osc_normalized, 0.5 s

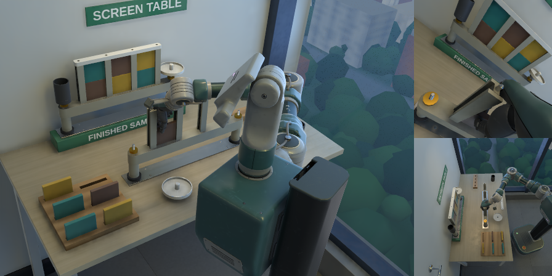R 570 -272 186, 2 0 -100, 94 -33 2, 10, tips 14 33 124, 23 58 126, 7 59 125, -10 43 56, -22 42 51. Base. Camera -298 678 1073, 47 -67 -58, -78 -62 7

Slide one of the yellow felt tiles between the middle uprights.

[-0.001, -0.006, 0.235, 0.000, 0.000, 0.000, 0.50, 0.001, -0.037, 0.002, 0.002, 0.057, 0.003, 0.000, 0.051, 0.003, 0.001, -0.002, 0.033, -0.003, -0.005, 0.017, 0.000, 0.000, 0.000]
